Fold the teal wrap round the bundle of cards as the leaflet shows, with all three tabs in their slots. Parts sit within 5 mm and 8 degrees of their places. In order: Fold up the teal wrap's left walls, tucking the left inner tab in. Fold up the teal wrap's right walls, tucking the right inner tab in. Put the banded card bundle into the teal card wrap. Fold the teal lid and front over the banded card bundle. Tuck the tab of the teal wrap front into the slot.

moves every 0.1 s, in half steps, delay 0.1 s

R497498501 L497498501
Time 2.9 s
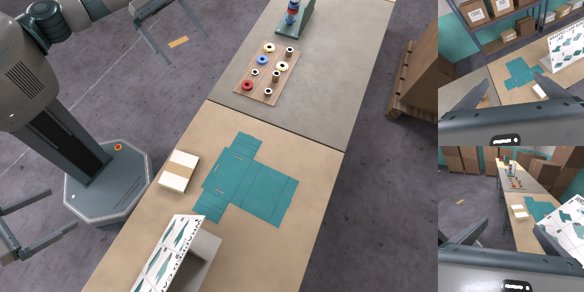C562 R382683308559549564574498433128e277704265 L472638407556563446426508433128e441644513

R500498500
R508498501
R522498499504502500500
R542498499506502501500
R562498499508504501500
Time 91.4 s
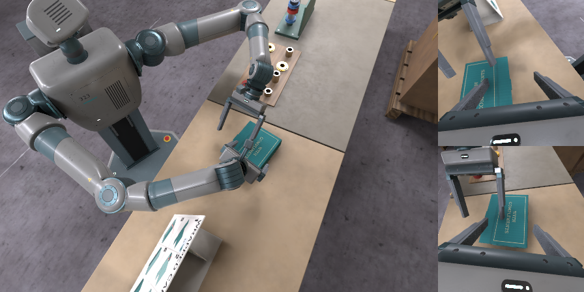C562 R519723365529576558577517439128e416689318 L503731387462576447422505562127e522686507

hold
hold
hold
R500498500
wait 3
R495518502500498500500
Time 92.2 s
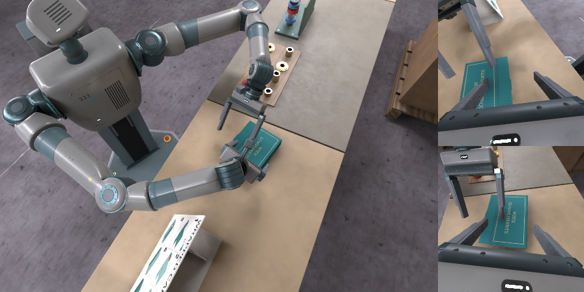C562 R520723365530576558577517439128e416689318 L503731387462576447422505562127e522686507

R489536504
R486548507
R483550508499500497500
R486548507493500490500
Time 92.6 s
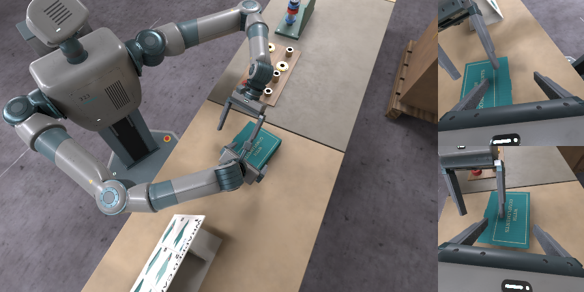C562 R518729366529576558578517439128e416692318 L503731387462576447422505562127e522686507

R489546506488500482500
R491540505486500478500
R494540504483500479500 L497508501
R497544503 L497496501
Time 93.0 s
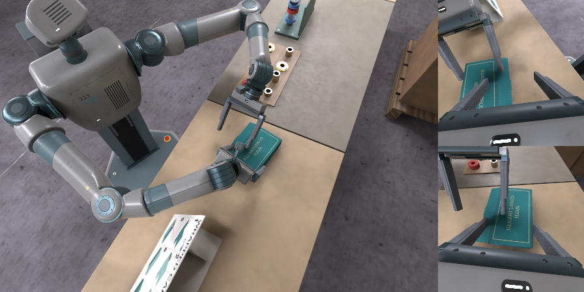C562 R517733367536575555578508438128e411697314 L503731387463576447422505562128e522686507

R500538500 L497486501
R500524500495498498500 L497484501
R501510498499498502500
R500502500
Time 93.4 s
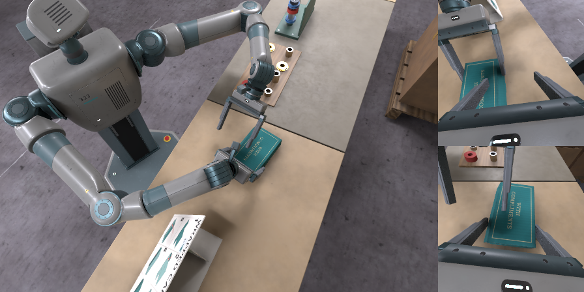C562 R517737367539576552579502438128e409700312 L503730387461576448422502562128e522686506

R500500500499500502500
hold
hold
hold
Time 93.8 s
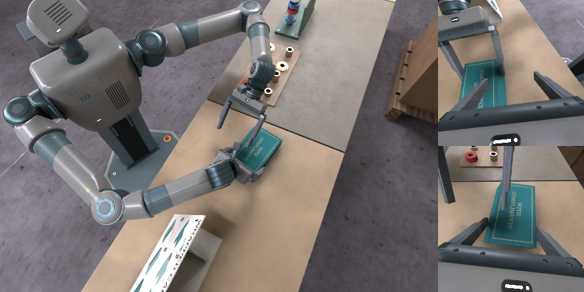C562 R517737367537576553579504439128e410699313 L503729387461576449421501562128e522686506

R500502500498500499490 L497500501
R500502500497500497490 L495502502
R498502499497500497490 L495506502
R499504497 L497508503
L497508501
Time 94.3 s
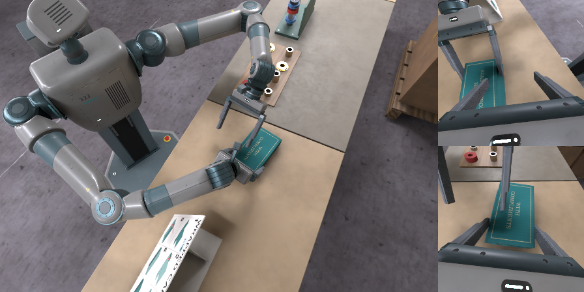C562 R517737367538576553579504439119e410699313 L503730387461576449421501562128e522686506

hold
R498504499 L497506501
R498504499495500496506
hold
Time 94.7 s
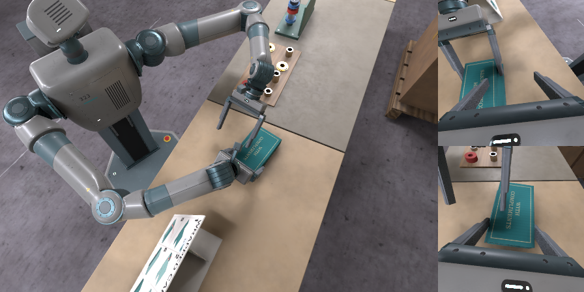C562 R517737367537576553579504439119e410699313 L503730387461576448422503562128e522686507

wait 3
R501502498498500499490
R502500496
R501500498500500500490
L497506501
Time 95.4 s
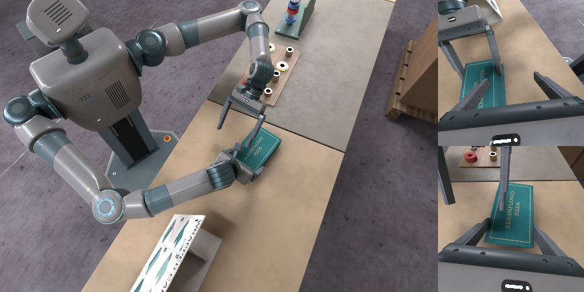C562 R518737367537576553579504439115e410699313 L503730387462576448422503562128e522686507

L497508501
R498500499500500500492 L497510501
L497514501
R498500499 L497516501
